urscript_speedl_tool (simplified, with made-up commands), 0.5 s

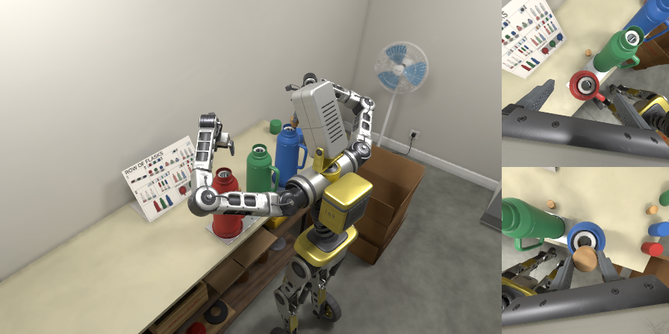R 225 892 1457, -24 97 4, 19 1 98, 44. L -134 827 1088, 7 91 42, 99 0 -17, 110. Base. Camera 2106, 0 64 77, 100 0 0

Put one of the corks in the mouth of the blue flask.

right: speedl(in_tool([0.042, -0.001, 0.026, -0.02, 0.00, 0.00]), a=5)
right: rq_move(176)
left: speedl(in_tool([0.000, 0.000, 0.000, 0.00, 0.00, 0.00]), a=5)
left: rq_move(0)
set_base([0.000, 0.000, 0.000])
